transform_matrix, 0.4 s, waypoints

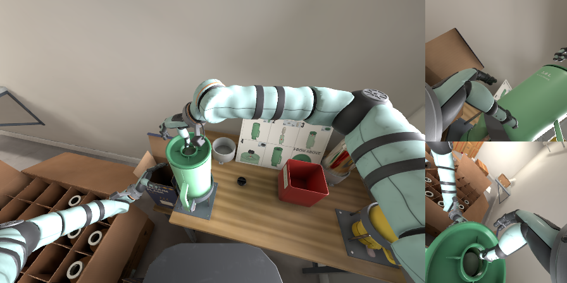R 421 114 382, 5 12 -99, 36 92 13, 59, tips 13 4 105, 18 75 105, 4 75 105. L 413 207 183, -4 -95 31, -100 3 -5, 81, tips 13 11 103, 17 -85 105, 3 -90 105. Base. Head 0 45. Camera 106 1 735, 66 0 -75, 0 -100 0
right matrix: -0.931 0.362 0.052 0.421 0.365 0.923 0.122 0.114 -0.004 0.133 -0.991 0.382; gripper: 0.059; thumb: 0.013 0.004 0.105; index: 0.018 0.075 0.105; middle: 0.004 0.075 0.105
left matrix: -0.035 -0.998 -0.044 0.413 0.312 0.031 -0.950 0.207 0.950 -0.047 0.310 0.183; gripper: 0.081; thumb: 0.013 0.011 0.103; index: 0.017 -0.085 0.105; middle: 0.003 -0.090 0.105
base: 0.000 0.000 0.000
head: 0.001 0.786

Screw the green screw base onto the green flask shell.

right matrix: -0.880 -0.468 -0.078 0.386 -0.475 0.870 0.130 0.113 0.007 0.151 -0.988 0.383; thumb: 0.013 0.003 0.105
left thumb: 0.013 0.010 0.103; index: 0.018 -0.089 0.104; middle: 0.003 -0.091 0.105
